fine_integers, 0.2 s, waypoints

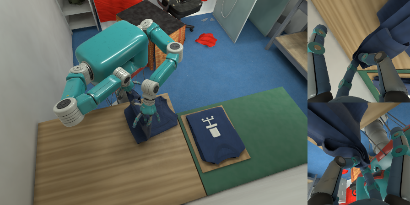R 240 -106 255, -17 24 -96, -91 33 25, 0, tips 0 -5 121, 75 0 122, 0 7 125, -76 0 122. L 479 -197 255, 30 -47 -83, -85 26 -45, 0, tips 0 8 120, 75 0 122, 0 -4 124, -75 0 122. Base. Camera 760 -451 1132, -34 37 -86, 74 67 0
24011,-10614,25450,17489,-25563,-4634,0,0,-478,12112,7540,0,12211,0,728,12489,-7586,0,12190,47872,-19688,25475,16765,-24785,9042,0,0,813,12037,7478,0,12194,0,-440,12449,-7542,0,12192,0,0,0

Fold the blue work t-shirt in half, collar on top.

24870,-8924,23912,17537,-25622,-4515,0,0,2375,9613,7532,0,12217,0,-3498,7610,-7552,0,12206,48480,-17790,23836,16757,-24817,9086,0,0,-1827,9904,7505,0,12215,0,3637,7559,-7572,0,12152,0,1,-4
